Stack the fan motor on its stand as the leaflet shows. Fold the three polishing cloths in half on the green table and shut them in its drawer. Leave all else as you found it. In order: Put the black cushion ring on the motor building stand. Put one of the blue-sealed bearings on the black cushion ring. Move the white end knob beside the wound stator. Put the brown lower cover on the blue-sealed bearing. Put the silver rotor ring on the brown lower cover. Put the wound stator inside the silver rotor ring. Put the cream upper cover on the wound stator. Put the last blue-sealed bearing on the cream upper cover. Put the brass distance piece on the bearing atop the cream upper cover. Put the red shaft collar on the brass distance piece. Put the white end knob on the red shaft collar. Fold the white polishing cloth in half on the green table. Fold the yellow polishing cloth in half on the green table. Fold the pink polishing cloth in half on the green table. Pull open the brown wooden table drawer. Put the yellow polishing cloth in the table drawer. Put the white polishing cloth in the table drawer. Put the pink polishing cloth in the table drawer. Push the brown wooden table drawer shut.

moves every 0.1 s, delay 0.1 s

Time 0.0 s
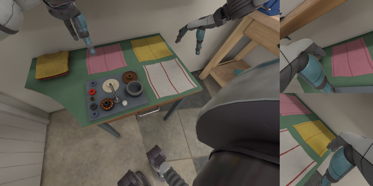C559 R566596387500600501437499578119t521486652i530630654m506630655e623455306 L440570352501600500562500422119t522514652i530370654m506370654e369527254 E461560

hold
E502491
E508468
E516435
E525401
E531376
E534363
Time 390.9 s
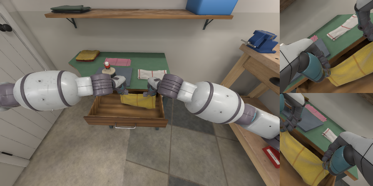C546 R516619367497598520484480597000t522552651i530568654m507566652e628592286 L470620369503598520485520403000t522450652i529431654m506432653e355561293 E502546

R507491514502500500500 L506490514502500500500e506497508
R506494516502500501500 L507494516503500499500e506500507
R506497518503500501500 L507498518503500499500
R507500518503500500500 L506500518503500500500
R506502515503500500500 L505501515503500500500
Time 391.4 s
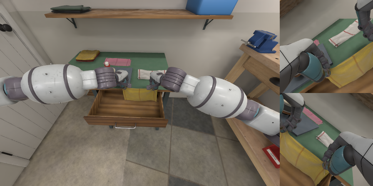C546 R520615375496597523484476596000t522552651i530568654m507566652e629589287 L474616378504597523486523404000t522450652i529431654m506432653e359560297 E502546

R504501512 L503501512
R501500506 L502501506
L500500502501500500500
R500500500501500500500
hold
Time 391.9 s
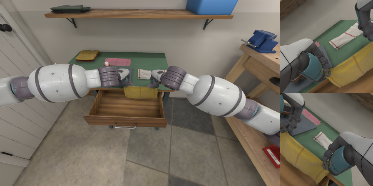C546 R521615379496597525484474595000t522552651i530568654m507566652e629589287 L475616382504597526486526405000t522450652i529430654m506432653e361561299 E502546

hold
hold
hold
hold
hold
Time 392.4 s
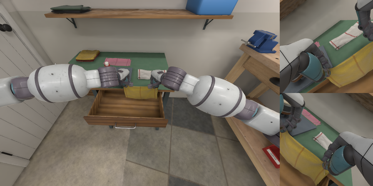C546 R521615379496597526484474595000t522552651i530568654m507566652e629589287 L475616382504597526486526405000t522450652i529430654m506432653e361561299 E502546

hold
hold
hold
hold
hold
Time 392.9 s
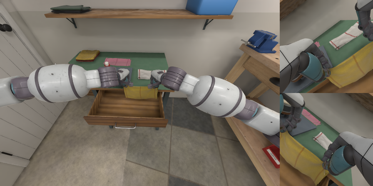C546 R521615379496597526484474595000t522552651i530568654m507566652e629589287 L475616382504597526486526405000t522450652i529430654m506432653e361561299 E502546

hold
hold
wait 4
R500503499 L500503499
R500506498 L500506498
R500510497 L500510497
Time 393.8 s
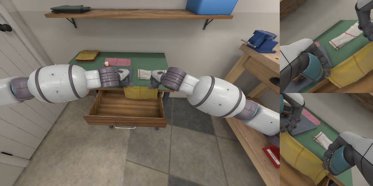C546 R521616379496597526484474595000t522552651i530568654m507566652e629590286 L475617382504597526486526405000t522450652i529430654m506432653e361561299 E502546

R500512496e502502496 L500512496e499503498
R500513495 L500513495
R500512495 L500512495
R499513494 L500513494
R499512493 L499512493
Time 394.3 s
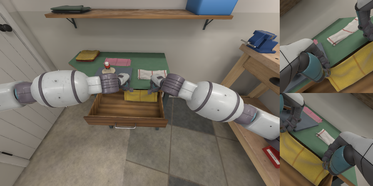C546 R521622377496596526484474595000t522552651i530568654m507566652e630592284 L475624380504597526486526405000t522450652i529430654m506432653e361564298 E502546

R500512492 L499511492
R500510491 L500511492
R499511491 L500511491
R499511491 L500511491e497503497
R500511491 L500511491e497503497
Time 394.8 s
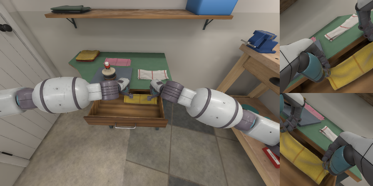C546 R521629372496597526484474595000t522552651i530568654m507566652e630595281 L474630375504597526486526405000t522450652i529430654m506433653e360568296 E502546

R500511491 L500511492e498504497
R499511491 L500511491
R499510491 L499511491
R499510490499500500500e503501496 L499511490499500500500
R500510490 L499510490
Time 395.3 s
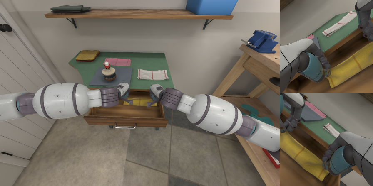C546 R521634367496597526484474595000t522552651i530568654m507566652e631598278 L474636371504597526486526405000t522450652i529430654m506433653e359570294 E502546

R500510491499500500500 L500509490
R500510490 L500510490499500500500
R500509490 L499510491
R500509491499500500500 L499510491
R499508492 L499508492
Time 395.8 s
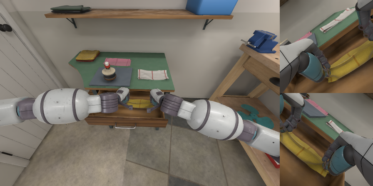C546 R521639362496597525484475596000t522552651i530568654m507566652e632600275 L474641365504597524486525404000t522450652i529430654m506433653e358573292 E502546

R499506494 L500506494
L500503497
hold
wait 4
L500499500
hold
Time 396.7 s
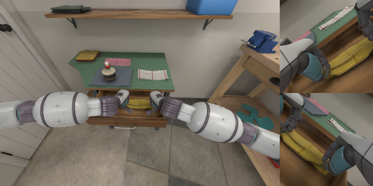C546 R520641360496597524484476596000t522552651i530568654m507566652e633601273 L474643363504597524486525404000t522450652i529430654m506433653e358575291 E502546

hold
hold
R500501498 L500501498499500500500e500496502
R500502496 L500502496
R500504493499500500500 L500502494
R500504492 L500504491499500500500
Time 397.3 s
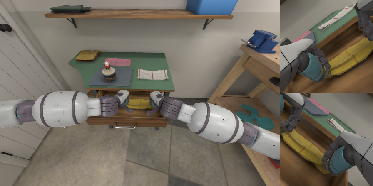C546 R520642359496597524484476596000t522552651i530568654m507566652e633601273 L474643362504597524486524404000t522450652i529430654m506433653e358574291 E502546

R499504491499500500500 L499505491
R499504491 L499505491499500501500
R499505491499500499500e501499499 L500504492498500501500
R500504492498500499500 L501504492
R500503494 L500504493499500500500
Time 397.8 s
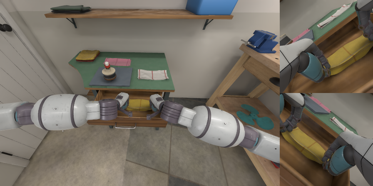C546 R520644355497597522484478596000t522552651i530568654m507566652e633602271 L474645358503598522485522404000t522450652i529430654m506433653e357575290 E502546

R500503495 L499504494
hold
hold
R500500500
hold
hold
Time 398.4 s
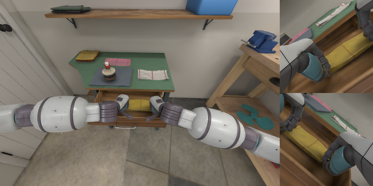C546 R520645352497598521484479596000t522552651i530568654m507566652e634602271 L474646356503598521485521403000t522450652i529430654m506433653e357576289 E502546

R500500501t502516494 L500499501
R500499502499500500500t501511496i499491496m499500500 L500499501499500500500t501487495i500511496m500503499
Rt500499500i500499499m499504502 L500499502t500498499i501503499m500498500
R500499502t500493502i500503501m500506503 L500499502t500505501i501498500m500496501
R500499502499500500500t500488502i500507500m500509502 L501499502499500500500t499510501i501494500m500492501
R500498502t500491502i500505501m500504501 Lt499507501i500496501m500496501
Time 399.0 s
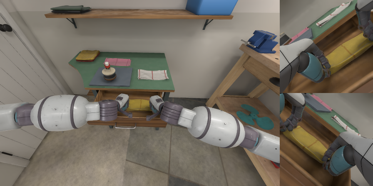C546 R520645353497598520484480597000t521550651i530569654m506570654e633602271 L474646356503598520485520403001t522451652i530431654m506430654e357576290 E502546

Rt500493501i500505500m500504500 L500499502t500506501i500495501m500496501
R500499501t500498500i500502500m500501500 Lt500502500i500498500
R500499502499500500500t500496500i500504500m500505500 L500498502499500500500t500505500i500495500m500495500
R500499502t500499500i500501500m500501500 Lt500501500i500499500m500499500
R500499502t500496500i500504500m500504500 L500499502t500503500i500497500m500497500
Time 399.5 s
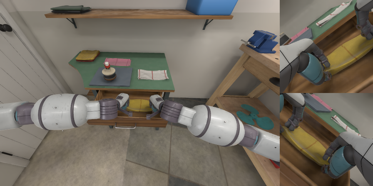C546 R520644354497598519484481597017t521539653i530577654m506576654e633601272 L474646357503598519485519403017t521461653i530424655m506423655e357575290 E502546

R500499501t500498500i500501500m500501500 L500499502t500501500i500499500m500499500
R500499502499500500500t500495500i500504500m500505500 L500498502499500500500t500505500i500495500m500495500
R500498502t500494500i500506500m500506500 L500498502t500507500i500493500m500494500
R500495502 L500495502499500500500
R500491501499500499500t501500500i500501500m500501500 L500491501t501500500i499500500m500500499e500492504
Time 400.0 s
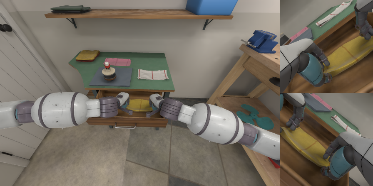C546 R520644355497598517484482597029t521533653i530582654m506583654e633601273 L474645358503598517485518403028t521466653i530418655m506418655e358574291 E502546

R500486501498500499500t500498500i500502500m500502500 L500485502499500501500t500501500i500499500m500498500
R500482502498500500500i500501500m500501500e500490509 L500482502498500501500t500501500
R501480504498500500500t500498500i500502500m500502500e500488509 L501480503497500500500t500502500i500498500
R501480505498500500500e500489509 L501480504
R501481505498500500500 L501481505498500500500
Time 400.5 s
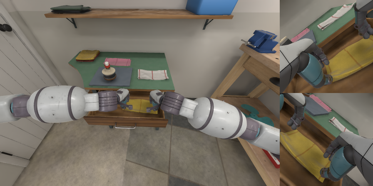C546 R520636356498599515484485598035t521530653i530586654m506586654e633597277 L474637359502599515485515402034t521469653i530415655m506414655e357569293 E502546

R501481506498500499500 L501482505498500501500
R501481506498500499500 L502481507498500501500
R501481507498500500500 L502481507498500500500
R502481507498500500500 L502480507498500500500
R502482507498500500500 L501481506498500500500e503487506
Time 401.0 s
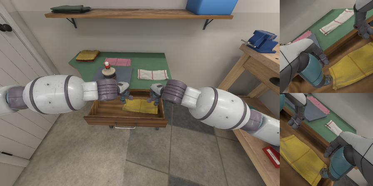C546 R521626359498599511484489598036t521530653i530586654m506586654e632593281 L475627362502599511485511402035t521470653i529414655m506414655e358564295 E502546

R501485506 L501485505
R501489504499500499500 L501489505499500500500
R500494502
L500498501
hold
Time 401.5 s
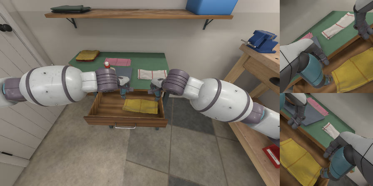C546 R521619361499600509484491598036t521530653i530586654m506586654e631589285 L475620364502600509485509402035t521470653i529414655m506414655e359560298 E502546

hold
R502496505e501494503 L501496505
R504492511499501500500 L503491512499500500500
R506486519498502500500 L506485519498500501500
R507483524498502500500 L508483522498500501500
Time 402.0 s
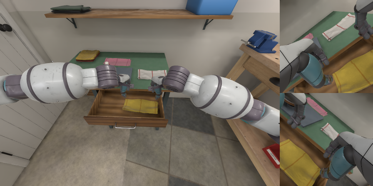C546 R522616364499600508485492598036t521530653i530586654m506586654e631587286 L476617367502600508485508401035t521470653i529414655m506414655e360559299 E502546

R508483527498502500500 L508482525498500500500e513488514
R509485527 L509485527e515489515
R510489528499501500500 L510489528499500500500e516493515
R511494529 L511494529e517496515
R512496530499500500500 L511496531499500500500
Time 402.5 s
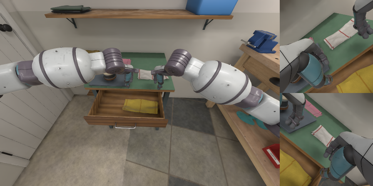C546 R527609379499600505487495599036t521530653i530586654m506586654e628583292 L481610381501600504485504401035t521470653i529414655m506414655e367554307 E502546

R512498530499500500500 L511497531499500500500
R513497531499500500500e496492508 L511497530
R513497531 L511498530500500500500
R512497531500500500500 L512498530499500500500
R512498530499500500500 L512497531e522496514
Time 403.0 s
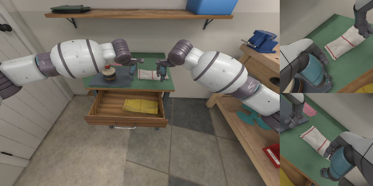C546 R533607393500600502487498599036t521530653i530586654m506587654e626579296 L486608396501600502485502401035t521470653i529414655m506414655e378553314 E502546

R512498530 L511497531500500500500e523495514
R513499530 L511498530500500501500e523497513
R512500531499500499500 L511500530499500501500e524499513
R511501531m500499500 L511500531499500500500e524499512
R509503531498501500500 L509502532498500500500e526500512
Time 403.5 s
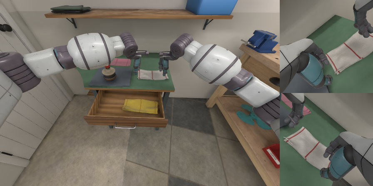C546 R540607411500600499487501599036t521530653i530586654m506586654e621576301 L493608414500600499485499401035t521470653i529414655m506414655e391552322 E502546

R509504531498501500500 L509504531498500500500e527500511
R509504532498500499500 L509505531498500500500e529501511
R508505532498500499500t500501500i500499500 L509505531498499500500e531502511
R508506531498500499500 L508507530498499500500e530500510
R508508529498500500500 L507508529498500501500e531501509
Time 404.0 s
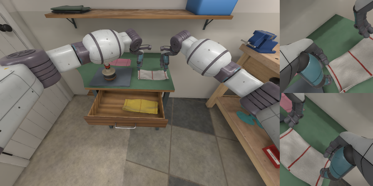C546 R545609428501600494487506599035t521530653i530586654m506586654e611573309 L498610430500600493485494401035t521470653i529414655m506414655e406552329 E502546

R506512524499500500500 L506511524
R505515518499500499500 L506515518500500500500
R503517510500500499500 L503518510
R500516503 L500516503
R500510499 L499510500
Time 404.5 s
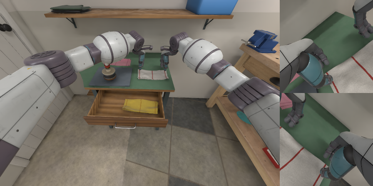C546 R547615437501600491487509599034t521531653i530585654m506586654e602573314 L500616439499600491485491402035t521470653i529414655m506414655e420555332 E502546

R500503499
L500500500500500500500
hold
hold
R500501500 L501501499
R500502500 L501503499
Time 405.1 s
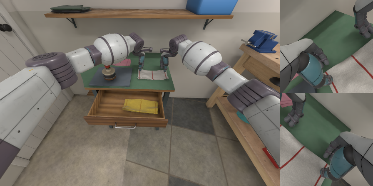C546 R547618437501600492487509599034t521531653i530585654m506586654e602574314 L500619440499600492485491402035t521470653i529414655m506414655e420556332 E502546

R500505500 L501505499
R499507500 L501506500
R499507500 L501507500
R499506500 L501506500
R499505500 L501505500
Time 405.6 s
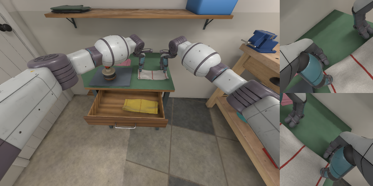C546 R547620437502600492487509599034t521531653i530585654m506586654e602575314 L501621439499600491485491402035t521470653i529414655m506414655e420557332 E502546

R499504500 L501503500
hold
L500501500
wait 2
Li500501500
Ri500501501
L500501500
Li501500500
Li501500500
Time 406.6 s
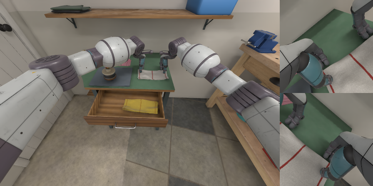C546 R547621437501600492487508599034t521531653i530584655m506586654e602576314 L501623439499600492485492401035t521470653i530415655m506414655e421558332 E502546

Ri500502500
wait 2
R500503499t500501500i500499500 L500502500t500499500i500501500m500501500
R500503498500500500500t500505499i500497499m500498499 L500502499t501495499i499503499m500502499
Rt501507499i500495499 L500502499501500500500t501493499i499505499m500503499
R500503498500500500500t500504500i500496500 L500502499t500496499i500503499
Rt500503499m500499500 L499501499t500497500i500503500
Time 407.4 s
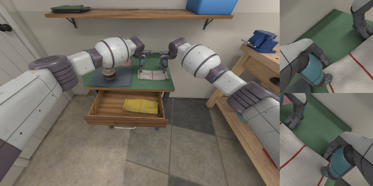C546 R547622437501600493487507599027t522536652i530583654m506584654e602577313 L501623439499600493485493401027t522465652i529418654m506416654e420559331 E502546

R501502498500500500500t500501500i500497500 L500501499t500499500
R501503498t500503499i500496499m500498500 L500501499501500500500t500498500i500502500m500501500
R501503498500500500500t500501500 L500501498
R500503498t500502500i500496499m500498500 Lt500497500i500503500m500502500e497497499
R500502498500500500500t500502500 L500501499m500502500
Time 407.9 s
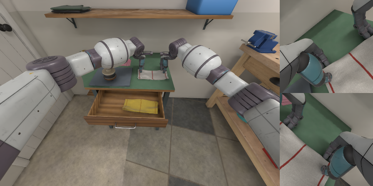C546 R547622436501600494488506599022t522539652i530581654m506582654e603577312 L501623438500600494485494401023t522462652i530419654m506418654e418559331 E502546

R500502498 L500501499501500500500t500497499i500503499m500502500
R500502498501500500500t500502500i500497500m500499500 L500501499t500497499i500503499m500502500
R500502498 L500501499m500502500
Rm500498500 L500501499
Rt500502499i500497499
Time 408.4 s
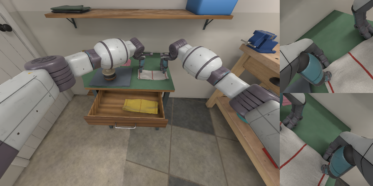C546 R547622436500600496488504599018t522541652i530578654m506580654e605578311 L501624438500600495485495401016t522458651i530424653m506421654e417559331 E502546

R501503498i500496499m500498500 L500501499i500501500
hold
R500502498 L500501498
R500502498 Lt500499500m500501500
L499501499
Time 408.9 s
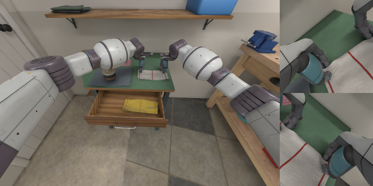C546 R547622435500600496488504599014t522543651i530576653m506578654e605578311 L501624437500600495485495401015t522458651i530424653m506421654e417559331 E502546

R501502498
L500501499i500501500
L500501499
R500503499 L500501499i500502500
Lt500499500m500501500
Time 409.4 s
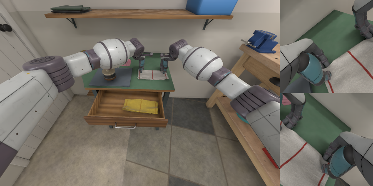C546 R547622435500600496488504599013t522543651i530576653m506578654e606579311 L501624437500600495485495401014t522457651i530424654m506422654e416559331 E502546

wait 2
Li500502500m500501500
Rt500502500i500497500m500499500 Lt500497500i500503500
Rt500509498i500492498m500497499 L500502500t500490497i500508498m500504499
Rt501516495i500488496m500494498 Lt501483495i500512496m500506498
Rt501515495i500489496m500494498 Lt501485495i500511496m500506498
R501501499 Lm500505499
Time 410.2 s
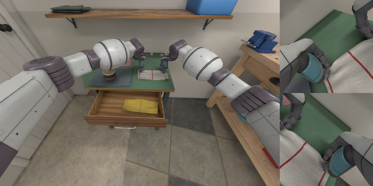C546 R547623434500600496488504599002t522551649i530571652m506575653e606579311 L501624436500600495485495401000t523449650i530430653m506427653e416559330 E502546

Ri500491498m500497500 Lt501488496i499510497
R500501500t501510497 Lm500504499
Rt501511496i499490497m500497500 Lt501487495i499511496
Rt501513496i499489496m500497499 Lt501486495i500512496m500504499
Rm500497499 L500501500
R501499500i500488496m500497499e502495501 L500498500
